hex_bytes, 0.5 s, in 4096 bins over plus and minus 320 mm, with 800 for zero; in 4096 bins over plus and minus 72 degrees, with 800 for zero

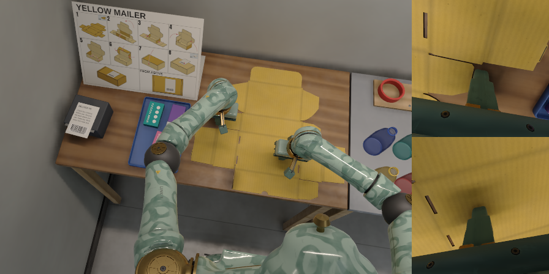R 268 1164 379, -14 98 12, -98 -15 13, 0. L 56 1167 508, -1 100 0, -99 -1 15, 0. Base. Camera 1179, 1 93 36, 100 -1 0

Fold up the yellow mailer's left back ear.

800800800800800800FF78007C47498DE7FF800FF7800800800
